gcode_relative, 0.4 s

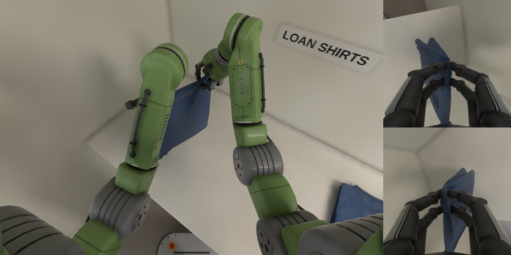R 623 -48 420, 39 28 -88, -72 -50 -48, 2, tips 19 -11 145, 18 7 143, -18 10 144, -18 -10 145. L 504 121 421, 40 28 -87, 72 50 49, 0, tips 19 10 145, 18 -6 143, -18 -8 144, -18 9 145. Base. Head 0 56. Camera 106 0 873, 56 0 -83, 0 -100 0

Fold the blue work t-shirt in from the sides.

T1 G91 G1 X4.7 Y7.2 Z-13.0 A-2.2 B2.6 C2.0 S0.0
T2 G91 G1 X-1.6 Y1.9 Z-14.0 A-1.7 B2.5 C2.2 S0.0
